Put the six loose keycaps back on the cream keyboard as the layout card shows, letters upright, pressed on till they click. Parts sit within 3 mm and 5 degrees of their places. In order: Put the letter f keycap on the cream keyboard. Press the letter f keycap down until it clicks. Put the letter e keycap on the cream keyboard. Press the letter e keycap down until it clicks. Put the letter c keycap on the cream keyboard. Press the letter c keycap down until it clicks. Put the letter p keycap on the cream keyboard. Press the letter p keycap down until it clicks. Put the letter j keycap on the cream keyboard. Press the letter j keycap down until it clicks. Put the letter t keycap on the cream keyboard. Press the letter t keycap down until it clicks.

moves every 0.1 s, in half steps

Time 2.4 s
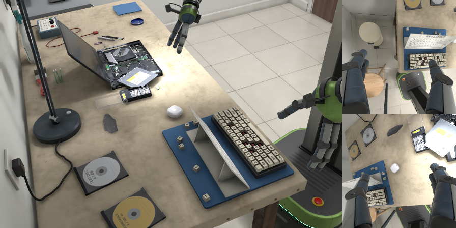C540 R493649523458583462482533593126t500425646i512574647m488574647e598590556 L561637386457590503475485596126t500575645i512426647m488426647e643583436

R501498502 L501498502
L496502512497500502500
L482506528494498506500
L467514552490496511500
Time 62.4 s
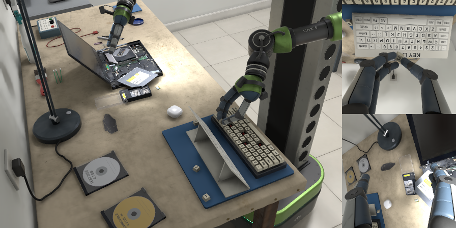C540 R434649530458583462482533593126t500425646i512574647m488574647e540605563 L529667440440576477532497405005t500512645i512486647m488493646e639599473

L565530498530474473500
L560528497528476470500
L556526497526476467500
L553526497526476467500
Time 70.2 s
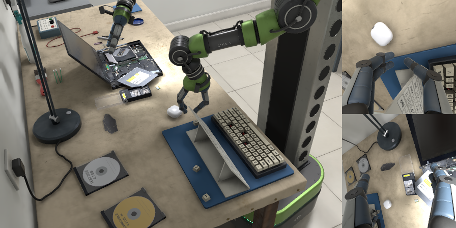C540 R434650530458583462482533593126t500425646i512574647m488574647e540605563 L503690482482598501598519497021t500520646i512482646m488482646e579601475

L524506470500486460500
L525516472501490468500
L520522480500494478500
hold
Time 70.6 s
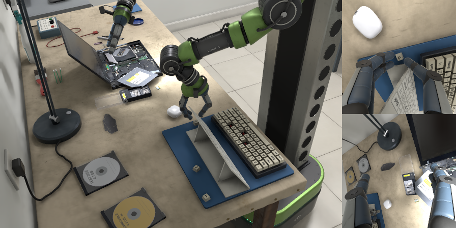C540 R434650530458583462482533593126t500425646i512574647m488574647e541605563 L507693478499600501600501503021t500520646i512482646m488482646e567597474

hold
hold
hold
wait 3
L501514502498498501500
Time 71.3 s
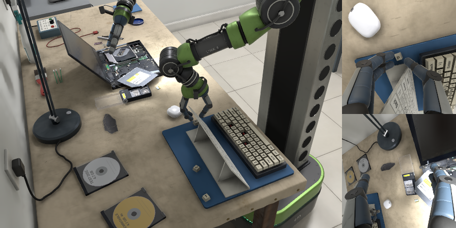C540 R434650530458583462482533593126t500425646i512574647m488574647e541605563 L507693478500600501600500503021t500520646i512482646m488482646e565596474

L500526504
L502530503
L501524502
L503514501
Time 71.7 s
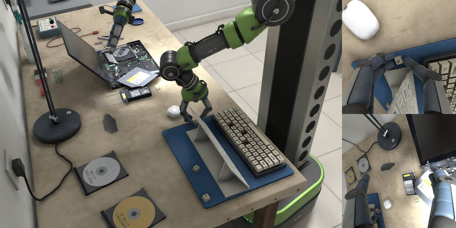C540 R434650530458583462482533593126t500425646i512574647m488574647e541605563 L507698478500600500600500504021t500520646i512482646m488482646e562594474

hold
hold
Lt500495500i500504500m500504500
hold
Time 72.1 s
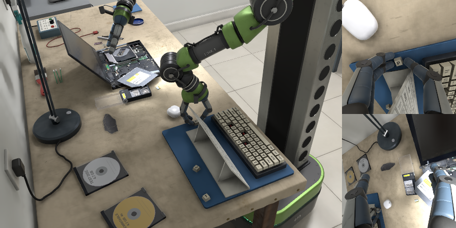C540 R434650530458583462482533593126t500425646i512574647m488574647e541605563 L507699478500600500600500504019t500519646i512482646m488483646e561594474

Lt500495500i500504500m500504500
Lt500495500i500505500m500505500
Lt500495500
Lt500499500i500505500m500502500
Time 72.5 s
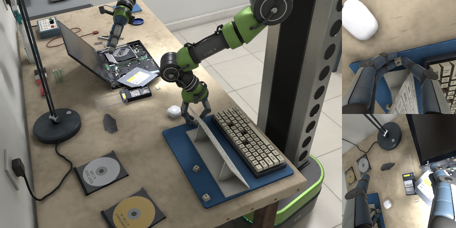C540 R434650530458583462482533593126t500425646i512574647m488574647e541605562 L507698478500600500600500504009t500513646i512488646m488487647e561594474

Li500505500m500500499
Li500505500
Li500505500
Lt500497499i500500499m500502500
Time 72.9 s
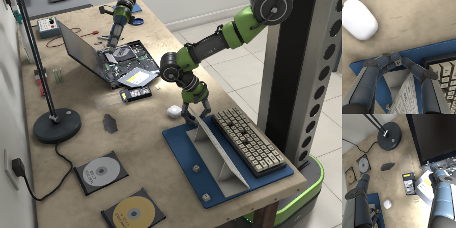C540 R434650530458583462482533593126t500425646i512574647m488574647e541605563 L507698478500600500600500504007t500514646i512493647m488486646e561594474

hold
L502492499t500497499i500499500
L502484499m500503499
L502474499
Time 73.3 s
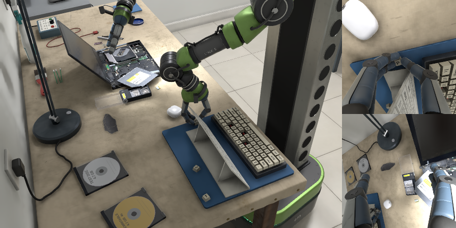C540 R434650530458583462482533593126t500425646i512574647m488574647e541605563 L507698478500600500600500504006t500512646i512492646m488486647e562594474

L503470501
L504476500
hold
hold
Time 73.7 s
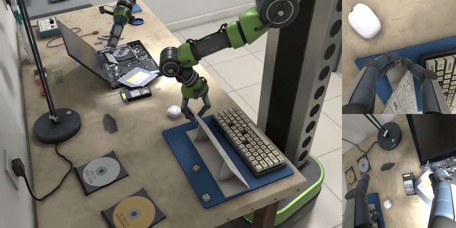C540 R434650530458583462482533593126t500425646i512574647m488574647e541605562 L507694478500600500600500504006t500512646i512493646m488486647e565596474

hold
hold
L495490508501494509500
L491482515502488518500
L487484525504482528500
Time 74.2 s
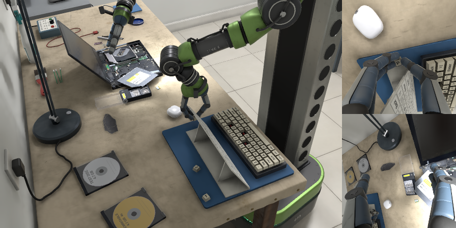C540 R434650530458583462482533593126t500425646i512574647m488574647e541605563 L506693479496600500600504507006t500512646i512493646m488486647e568597474

L490492528506476534500
L497496528507472541500
L506492525510470541500
L519484519513470542500
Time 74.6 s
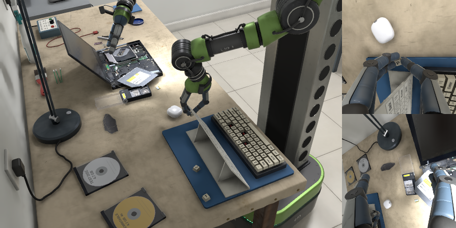C540 R434650530458583462482533593126t500425646i512574647m488574647e541605563 L504691484476597501595524521006t500512646i512493646m488486647e582602474

L529478512514470541500
L539474506518470539500
L542472502519470537500
L542476494521472536500
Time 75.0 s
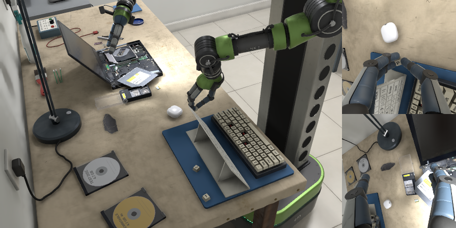C540 R434650530458583462482533593126t500425646i512574647m488574647e540605563 L509687485455589504582540540006t500512646i512493646m488486647e602605472

L538482492523470535500
L537488488524470534500
L535492484527468530500
L535494477530466524500
